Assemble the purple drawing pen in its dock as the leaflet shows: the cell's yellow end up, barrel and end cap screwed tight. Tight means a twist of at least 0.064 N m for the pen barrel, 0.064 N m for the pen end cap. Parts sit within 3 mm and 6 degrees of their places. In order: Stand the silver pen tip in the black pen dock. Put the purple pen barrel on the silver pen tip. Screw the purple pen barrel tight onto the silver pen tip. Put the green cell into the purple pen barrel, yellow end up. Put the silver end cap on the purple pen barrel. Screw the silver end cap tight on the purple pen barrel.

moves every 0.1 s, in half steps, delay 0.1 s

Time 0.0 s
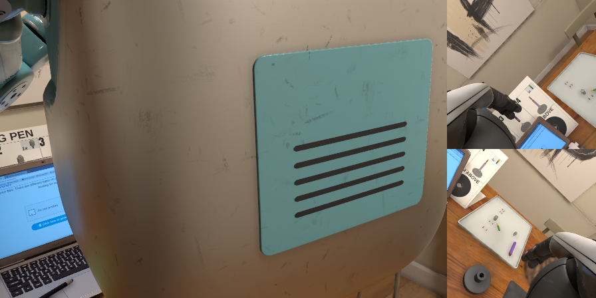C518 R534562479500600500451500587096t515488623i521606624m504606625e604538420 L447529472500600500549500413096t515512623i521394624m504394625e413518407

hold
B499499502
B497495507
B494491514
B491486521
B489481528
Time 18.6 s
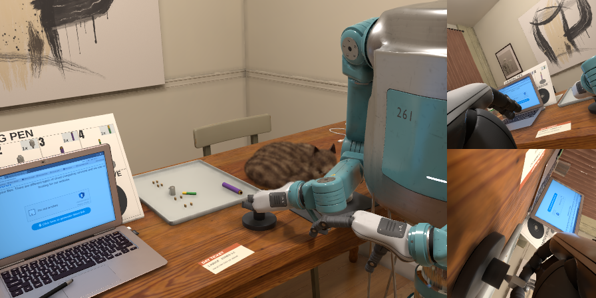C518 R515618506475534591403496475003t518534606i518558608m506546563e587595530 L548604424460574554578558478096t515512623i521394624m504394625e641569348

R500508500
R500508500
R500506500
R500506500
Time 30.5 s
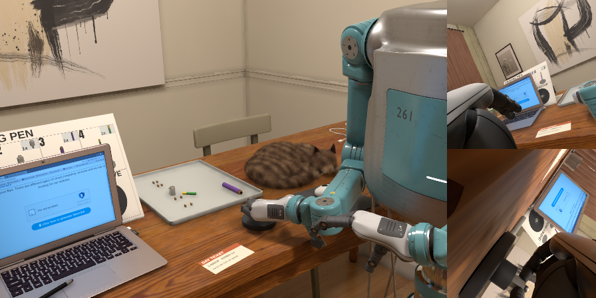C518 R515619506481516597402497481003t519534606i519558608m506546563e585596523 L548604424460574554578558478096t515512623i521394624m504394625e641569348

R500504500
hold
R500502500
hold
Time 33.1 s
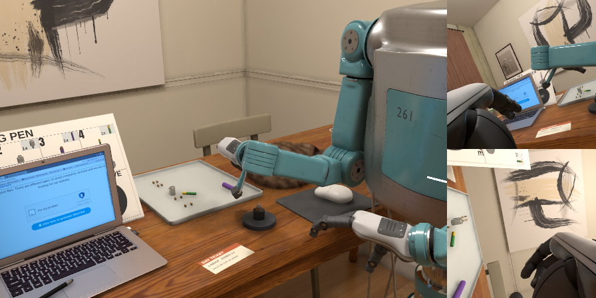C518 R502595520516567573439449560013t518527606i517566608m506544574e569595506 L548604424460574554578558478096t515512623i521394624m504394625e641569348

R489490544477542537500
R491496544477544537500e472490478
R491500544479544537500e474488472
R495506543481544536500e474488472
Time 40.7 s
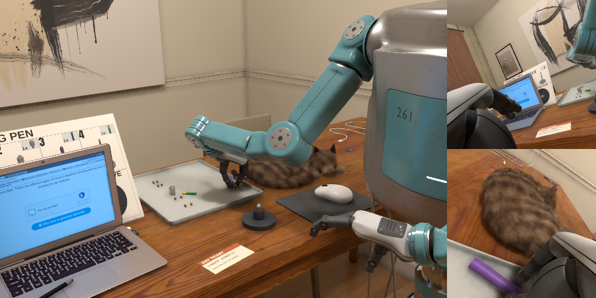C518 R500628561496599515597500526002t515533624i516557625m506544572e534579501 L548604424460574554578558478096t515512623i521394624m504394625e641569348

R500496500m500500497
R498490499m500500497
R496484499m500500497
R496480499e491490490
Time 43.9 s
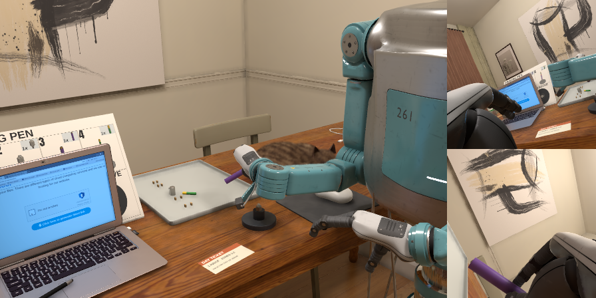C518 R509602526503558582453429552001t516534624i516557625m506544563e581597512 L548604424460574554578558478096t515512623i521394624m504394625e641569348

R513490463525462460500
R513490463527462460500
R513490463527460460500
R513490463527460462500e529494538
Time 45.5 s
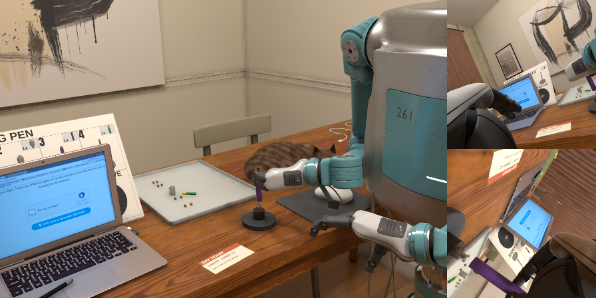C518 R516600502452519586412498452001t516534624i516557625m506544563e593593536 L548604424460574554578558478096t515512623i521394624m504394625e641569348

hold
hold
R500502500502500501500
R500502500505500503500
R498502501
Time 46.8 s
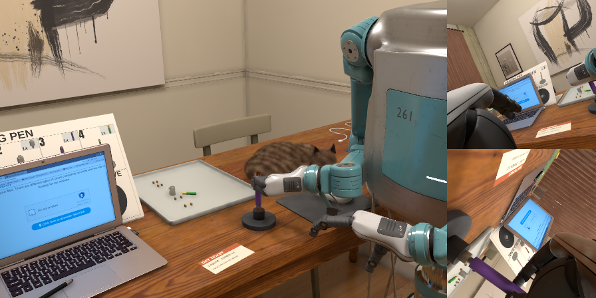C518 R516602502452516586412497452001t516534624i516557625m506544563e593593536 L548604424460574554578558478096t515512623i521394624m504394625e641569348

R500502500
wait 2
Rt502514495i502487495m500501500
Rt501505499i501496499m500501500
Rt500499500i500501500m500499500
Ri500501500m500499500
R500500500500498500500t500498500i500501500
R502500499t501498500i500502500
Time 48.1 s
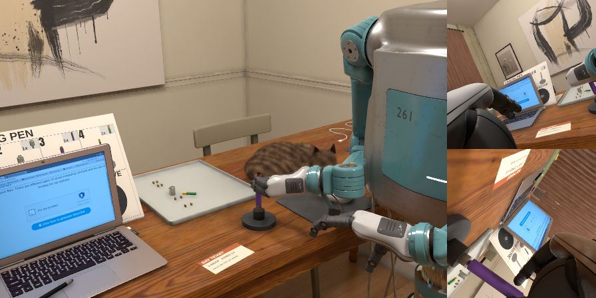C518 R517602500452516586413497451012t515528624i515565625m506544564e594593534 L548604424460574554578558478096t515512623i521394624m504394625e641569348

R504480460505484505500m500500503
R501486473505488503500m500500502
Rm500500502
R499498496
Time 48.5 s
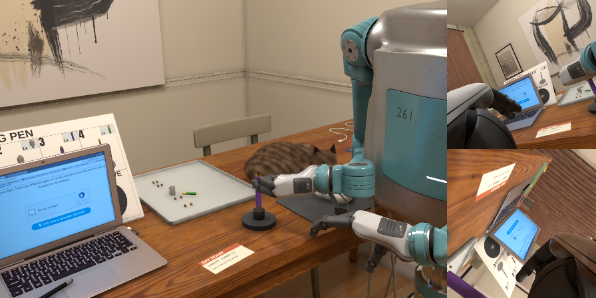C518 R518598492443512581418497443017t515525624i515569625m506543569e593594532 L548604424460574554578558478096t515512623i521394624m504394625e641569348

Rm500500502
Rm500500502
Rm500501503
Rt500496501i500505501m499501506
Rt500485503i502516502m499503522
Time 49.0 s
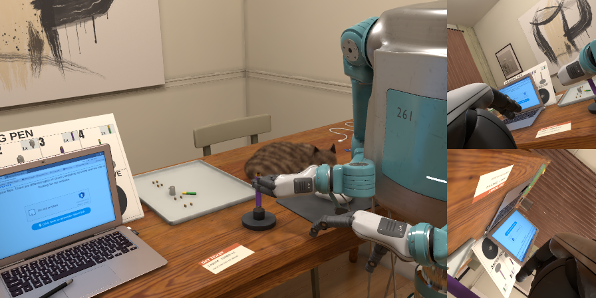C518 R518597491443511581418497443017t515524624i515569625m507543572e593594532 L548604424460574554578558478096t515512623i521394624m504394625e641569348

Rt500473501i504528501m498523543
Rt500469498i508530498m498556546
Rt501477497i506521497m501554531
Ri505510497m502542510
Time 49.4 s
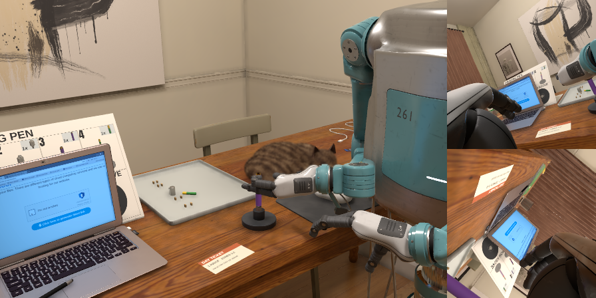C518 R518597491443511581418497443077t515496625i520600626m504576622e593594532 L548604424460574554578558478096t515512623i521394624m504394625e641569348

Rt500495499m502519501
hold
R499500498500498500500t500502501i501499500m500496500
R497494488501492502500t500508501i500494500m500489499
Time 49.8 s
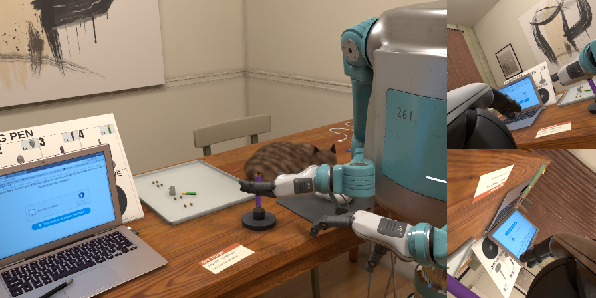C518 R518597491443511581418497443096t515488623i523602626m506606626e593594532 L548604424460574554578558478096t515512623i521394624m504394625e641569348

R494490477503484505500t500511501i500491499
R488482462508474508500t500513501i500493499m500489500
R484476448513464509500i500492499m500487500e465498524
R477468438514452513500i500489500m500488500
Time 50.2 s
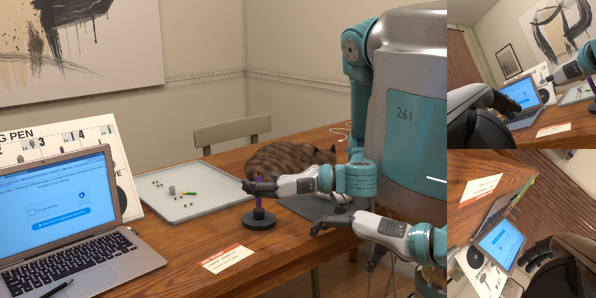C518 R515594484431505572428496431076t515501626i523592625m506592625e591594533 L549604424460574554578558478096t515512623i521394624m504394625e641569348

R472466431516444514500t500503498i500488500m500488500
R471468429518440514500t500507499i500488500m500488500
R475470434520438513500t500510499i500488500m500488500
R480472441522438513500t500511500i500489500m500495500
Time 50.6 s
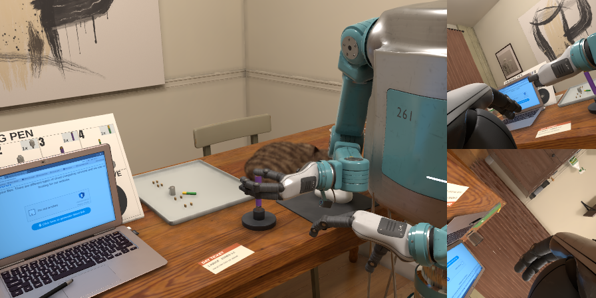C518 R509587469408490539461501408055t515508624i523578625m506576625e579592541 L548604424460574554578558478096t515512623i521394624m504394625e641569348

R484478446521438511500t500511500i500495500m500495500
R488482454521438509500t500511500i500497500e414448560
R492484461522438507500t500501500i500498500m500498500e410436559
R497486464524438506500t500506499i500494499m500495499
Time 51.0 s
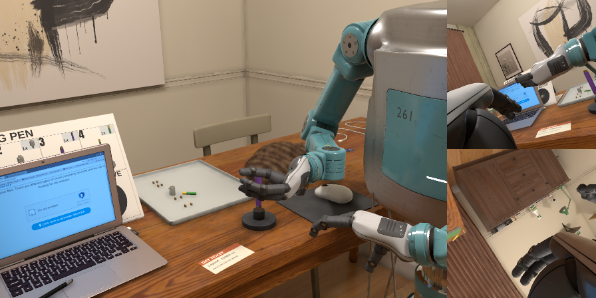C518 R506582456402480493504515401035t515520624i523570625m506570625e563584553 L549604424460574554578558478096t515512623i521394624m504394625e641569348

R500488467524438506500t500503500i500499500m500499500
R503490470526440506500t500505500i500498500m500498500
R504492474526440504500t501511498i500497499m500496499
R505494480525446502500t500501500i500501500m500501500
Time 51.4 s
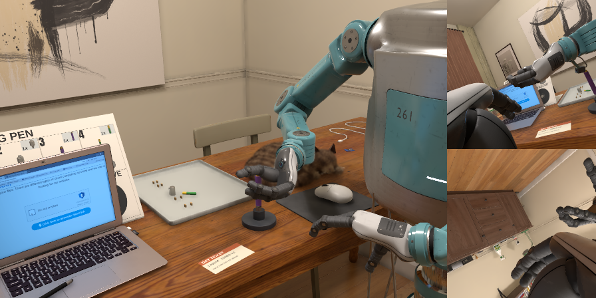C518 R507580447416481449544533416029t515524624i523567625m506568625e546569562 L548604424460574554578558478096t515512623i521394624m504394625e641569348

R505494486523452502500i500503500
R503494489523458502500
R500494494521462501500
R499492498520466499500
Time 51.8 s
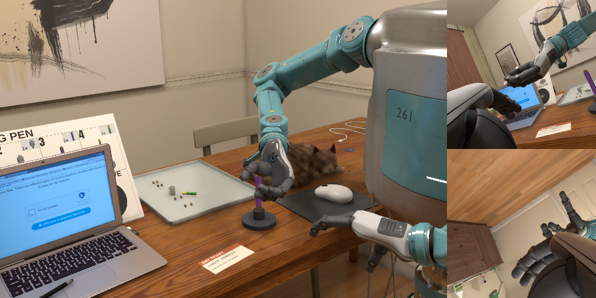C518 R509579443439491422567546442029t515525624i523569625m506569625e532552563 L548604424460574554578558478096t515512623i521394624m504394625e641569348

R501494498520468499500
R500492500525466500500e461428479
R499490504531460500500e467436478
R499488513537458501500e471438475
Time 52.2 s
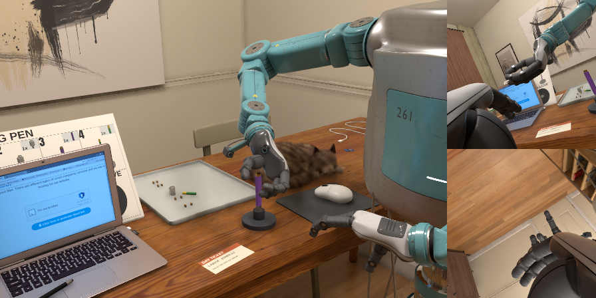C518 R510578443460505408579553469029t515525624i523569625m506569625e522536560 L548604424460574554578558478096t515512623i521394624m504394625e641569348

R500486523545458499500e474440474
R499482535551460499500
R498482548556464500500
R498484556557466504500
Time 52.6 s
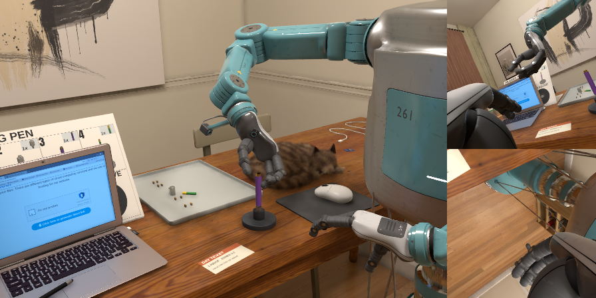C518 R511576449488537408582556512029t515525624i523569625m506569625e517523555 L549604424460574554578558478096t515512623i521394624m504394625e641569348

R500490562555466506500
R501496566554464509500
R502504570553462513500
R504510571552460515500e490462470
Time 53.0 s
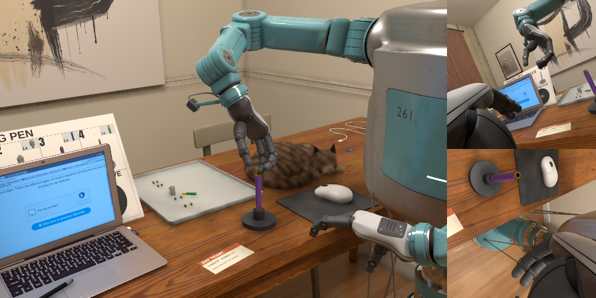C518 R512576464506570429571547553029t515525624i523569625m506569625e514514549 L548604424460574554578558478096t515512623i521394624m504394625e641569348

R507516573548458518500
R509520572544456519500
R509528574545454521500
R510532576543454522500
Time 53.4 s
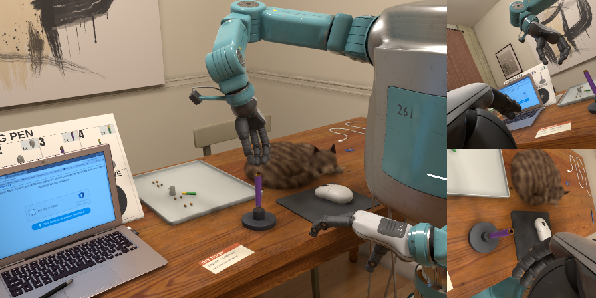C518 R513580481511591460544531584029t515525624i523569625m506569625e513508544 L549604424460574554578558478096t515512623i521394624m504394625e641568348

R511538576543454522500
R512544571539456521500e490498476
R512548561533462516500e489508472
R509548543524472512500
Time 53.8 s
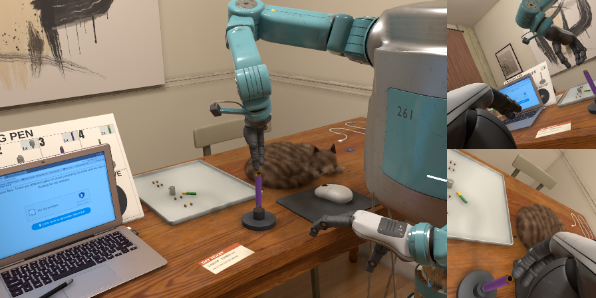C518 R515589499504600491511508599029t515525624i523569625m506569625e511507540 L549604424460574554578558478096t515512623i521394624m504394625e641569348

R506548521512486507500
R502542508505496503500e492532492
R501532502e496534499
R500520500e498524501
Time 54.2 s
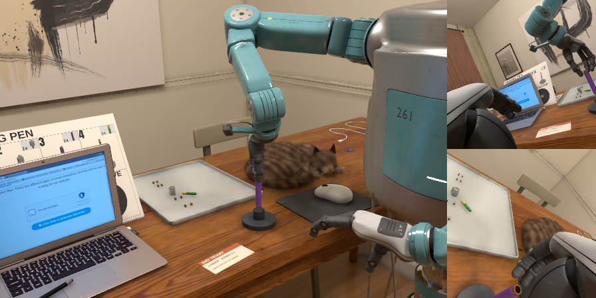C518 R515598503500600500502500600029t515525624i523569625m506569625e509512536 L548604424460574554578558478096t515512623i521394624m504394625e641569347

Re499510498
hold
hold
hold
R502500499500498500500t500504500i500496500m500496500
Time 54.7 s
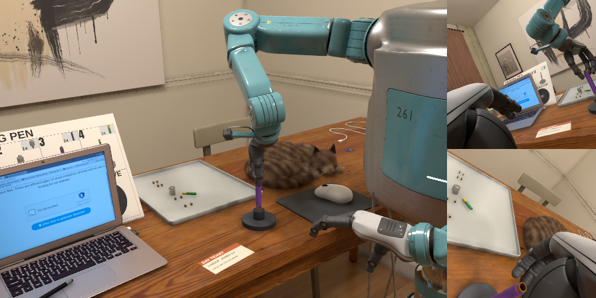C518 R515600503500600500502500600029t515525624i523569625m506569625e509515536 L548604424460574554578558478096t515512623i521394624m504394625e641569348

hold
Rt500504500i500496500m500496500
Rt500504500i500496500m500496500
Ri500496500m500496500
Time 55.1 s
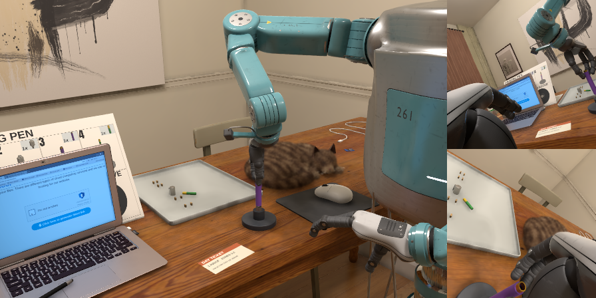C518 R515600503500600500501500600022t516528624i523565625m506565625e509515536 L548604424460574554578558478096t515512623i521394624m504394625e641569348

Rt500503500i500496500m500496500
Rt499503500i500496500m500496500
Rt499503500i500496500m500496500
Rt500504500i500496500m500496500
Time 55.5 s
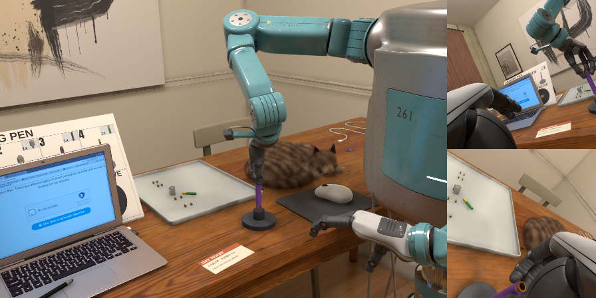C518 R515600503500600500501500600013t515532624i523561625m506560625e509515536 L548604424460574554578558478096t515512623i521394624m504394625e641569348

R500502500500504500500t500504500i500495500m500496500
R500502500500528500500t500504500i500495500m500496500
R500500500500556500500t500501500i500499500m501500500
R501500502500582500500t501506498i500498499m500498499
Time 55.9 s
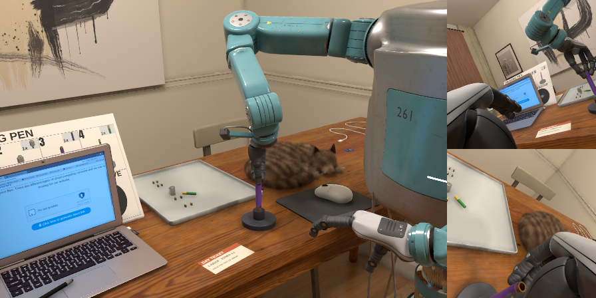C518 R515600503500600500515500599008t515534625i524557626m506557626e509515536 L549604424460574554578558478096t515512623i521394624m504394625e641569348

R501502502500600500500t502512496i499496498m500496497
R498502501500608500500t502515495i499494498m499493497
R498500501499610498500e518508547
R498500501498610501500i498493497m500493497
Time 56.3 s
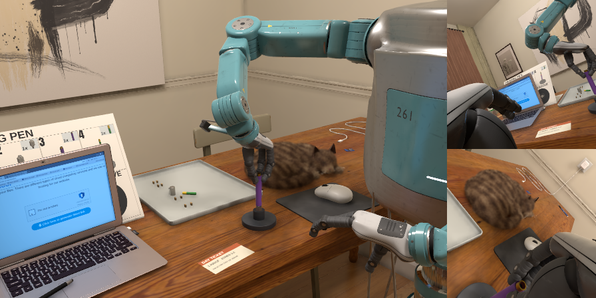C518 R515600503500600501577500563005t514536624i524557625m506556625e511518542 L548604424460574554578558478096t515512623i521394624m504394625e641569348

R498500501498610501500t503513496
R501502502500610500500
R501502502500610500500e550504572
R501500502500608500500
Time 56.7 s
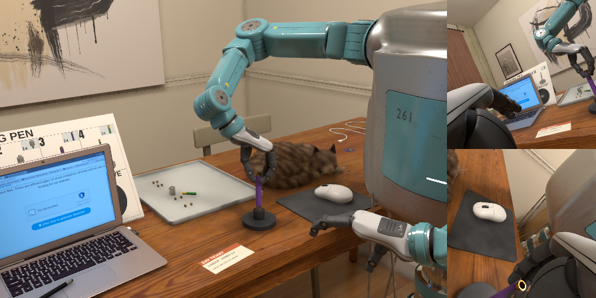C518 R515600503500600500599500487005t515536624i524557625m507556625e518520556 L549604424460574554578558478096t515512623i521394624m504394625e641569347

R501500502500608500500
R503502503500610500500
R501502502501610502500
R502502501501610502500
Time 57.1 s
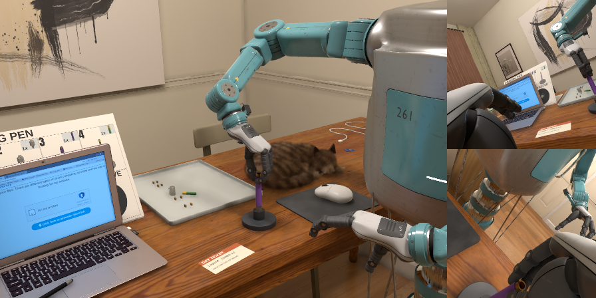C518 R515600504501600501558500419005t515536624i524557625m507556625e532522572 L548604424460574554578558478096t515512623i521394624m504394625e641569348

R502502501499606502500t502510497i499495498m499495498
R502500501499590502500t501504499i500498499m500498499
R502500499500570500500t500499500i500501500m500501500
R501500498500540500500i500501500m500502500
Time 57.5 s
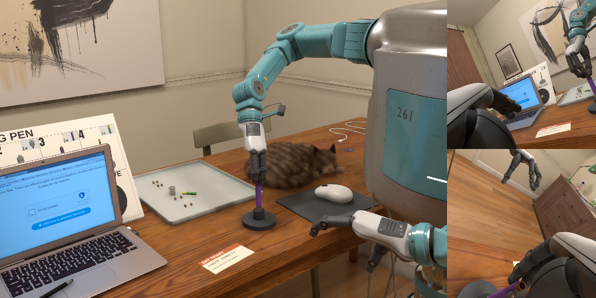C518 R515600504500600500491501400006t515535624i524557625m506556625e550525583 L549604424460574554578558478096t515512623i521394624m504394625e641569348

Rt500498500i500502500m500502500
Rt500498500i500503500m500502500
Rt500494500i500506500m500507500
Rt500493500i500508500m500508500
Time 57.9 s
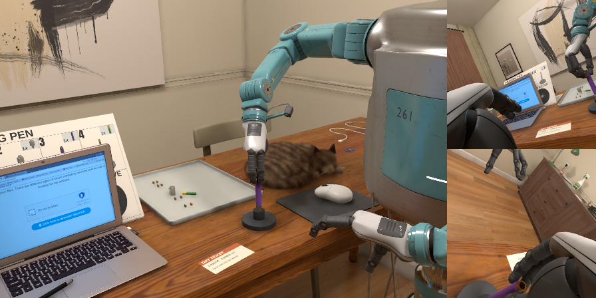C518 R515600504500600500479500402012t515533624i524560625m506559625e552525584 L548604424460574554578558478096t515512623i521394624m504394625e641569348

Rm500507500
hold
R500500500500498500500
R500500500500474500500
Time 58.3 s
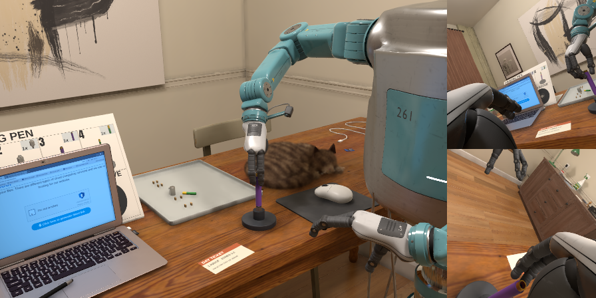C518 R515600504500600500480500402025t514527624i524567625m506567625e552525584 L548604424460574554578558478096t515512623i521394624m504394625e641569348

R500500500500446500500
R498500499500418500500
R499500498500400500500
R499500498500388500500
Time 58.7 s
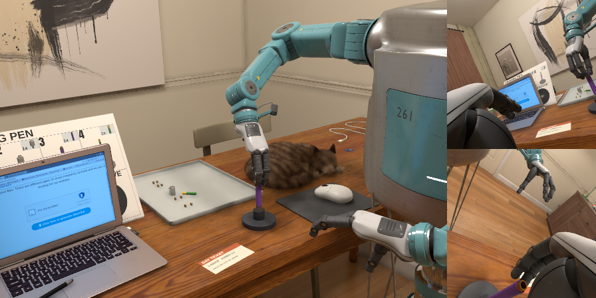C518 R515600504500600501524501403026t514526624i524567625m506567625e546525581 L549604424460574554578558478096t515512623i521394624m504394625e641569348

R499500498500384500500e408488431
R498500499499384498500
R498500499500384500500
R499500498502384499500
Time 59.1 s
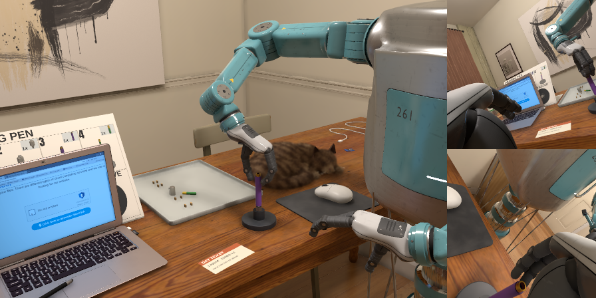C518 R515600503500600499588500453026t514526624i524567625m506567625e528522568 L548604424460574554578558478096t515512623i521394624m504394625e641569348

R500500500502382501500e439488417
R500500500502382501500
R500500500501384502500
R500502500500384500500
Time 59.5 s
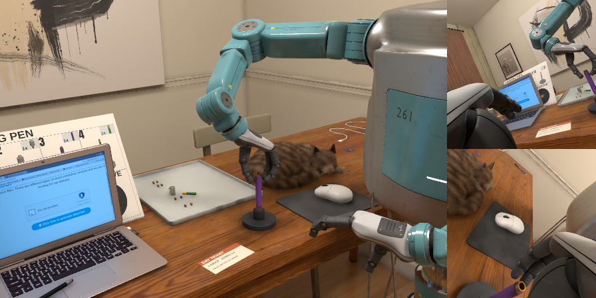C518 R515600503500600500593500537026t514526624i524567625m506567625e515521551 L548604424460574554578558478096t515512623i521394624m504394625e641569348

R500502500502384499500e475490444
R499500498502384501500
R499498498501386502500t501502500i500499500m500499500
R502500499500400500500t501505500i500496500m500496500
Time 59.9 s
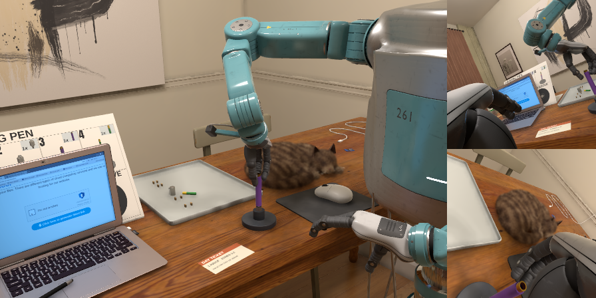C518 R515600503500600500533500594026t515526624i524567625m506567625e510519540 L548604424460574554578558478096t515512623i521394624m504394625e641569347

R502502499500420500500e496488486
R500500500500452500500t500505500i500496500m500496500
R500500500500482500500t500504500i500496500m500496500
Rt500504500i500496500m500496500
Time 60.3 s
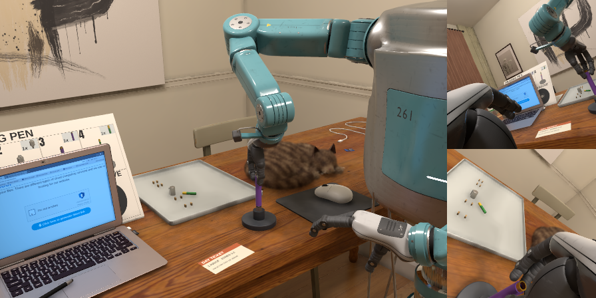C518 R515600503500600500484500599016t515532624i524563625m506563625e509517537 L549604424460574554578558478096t515512623i521394624m504394625e641569348

Rt500504500i500496500m500496500
Rt500504500i500496500m500495500
R500500500500502500500t500504500i500496500m500495500
R500500500500524500500t500499500i500495500m500501500
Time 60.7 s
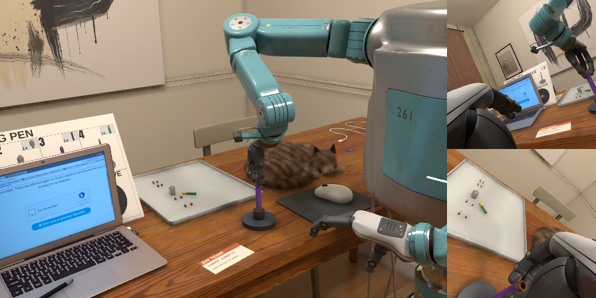C518 R516600503500600500484500599009t515535625i524559625m507558626e509517537 L549604424460574554578558478096t515512623i521394624m504394625e641569348

R500500500500554500500t500503499i499500500m500499499
R500502500500584500500t500509497i499498499m500496498
R498502501500606500500t502515495i498497498m499493497
R498500501500616500500t502516495i499494498m499492497e512510532
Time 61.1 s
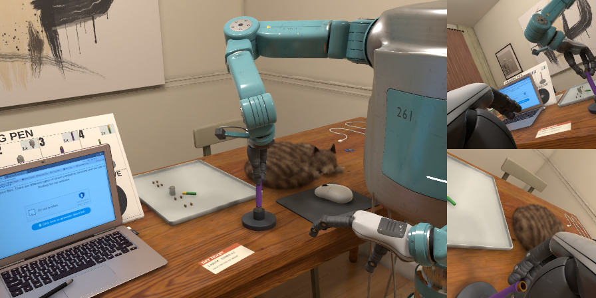C518 R516600503500600500529500596007t514536624i524557625m507558625e509519538 L548604424460574554578558478096t515512623i521394624m504394625e641569348

R499500502500618500500t503514495
R500500500500618500500i499493498
R501500502500618500500
R501500502498618501500t502512496i498493497e539502568
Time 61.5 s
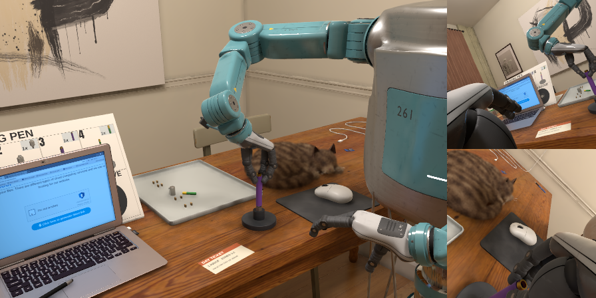C518 R515600503500600501592500538005t515538624i524558625m506558625e513521547 L548604424460574554578558478096t515512623i521394624m504394625e641569348

R499500502498618501500
R500500500500618500500
R501500502500618500500
R501500502501618502500
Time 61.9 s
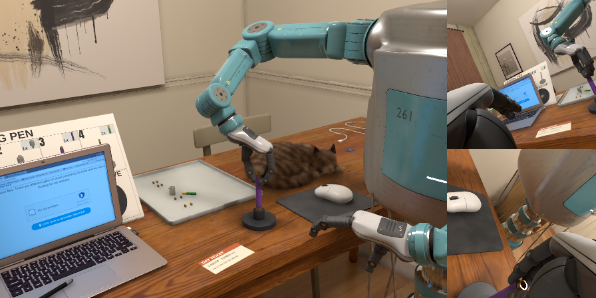C518 R515601503500600501589500454005t515537624i524557625m506557625e523522563 L548604424460574554578558478096t515512623i521394624m504394625e641569348

R502500501501618502500
R502500501498612501500
R502500501498606501500
R502502499501596502500t501507498i499497499m500496498
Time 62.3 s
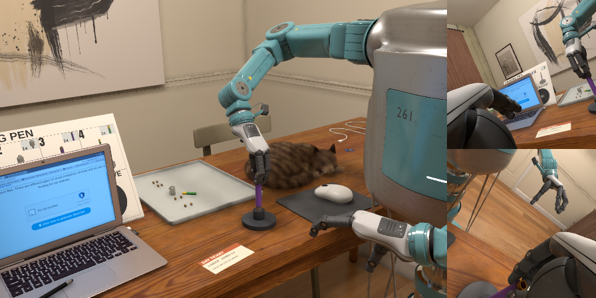C518 R515601504501600501523500403005t515537624i524557625m506557625e541524578 L549604424460574554578558478096t515512623i521394624m504394625e641569348

R502502499501582502500t500499500i500499500m500499500e560506526
R504500499499558502500i500501500m500501500
R501498498498528501500t500499500i500502500m500502500
Rt500499500i500503500m500503500
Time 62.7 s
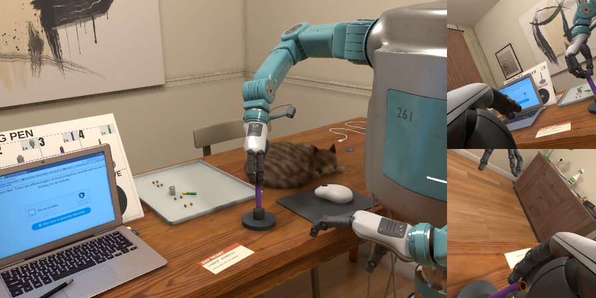C518 R516601504500600500472500404008t515535624i524558625m506558626e553525584 L549604424460574554578558478096t515512623i521394624m504394625e641569347

Rt501498500i500503500m500503500
Rt501491500i500508500m500508500
Rt501492500
Rt500494500
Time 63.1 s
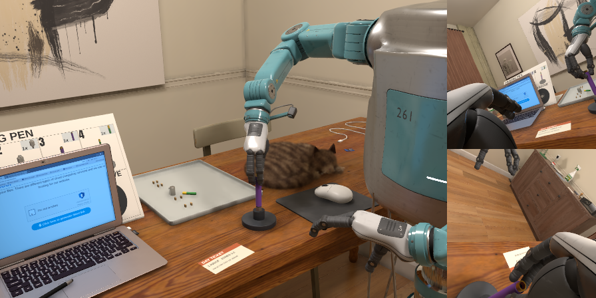C518 R515600504500600500471500404019t515530624i524564625m506564625e554525585 L548604424460574554578558478096t515512623i521394624m504394625e641569347

hold
R500500500500486500500
R500500500500460500500
R500500500500434500500
